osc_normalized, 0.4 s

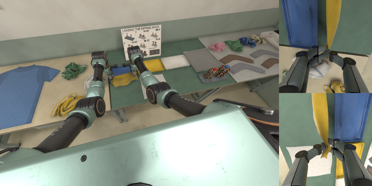R 653 -86 144, 13 6 -99, 99 0 13, 0, tips 0 -5 142, 12 8 145, -12 8 145. L 655 97 149, 14 -6 -99, -99 -2 -14, 0, tips 0 5 142, 12 -6 144, -12 -6 144. Base. Camera 119 -15 769, 47 -11 -88, -23 -97 0

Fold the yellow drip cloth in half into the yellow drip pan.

[0.091, -0.003, 0.087, 0.014, -0.055, -0.010, 1.00, 0.000, 0.000, 0.000, 0.000, 0.000, 0.000, 0.000, 0.000, 0.000, 0.064, -0.004, 0.069, 0.001, -0.049, 0.001, 1.00, 0.000, 0.000, 0.000, 0.000, 0.000, 0.000, 0.000, 0.000, 0.000, 0.000, 0.000, 0.000]
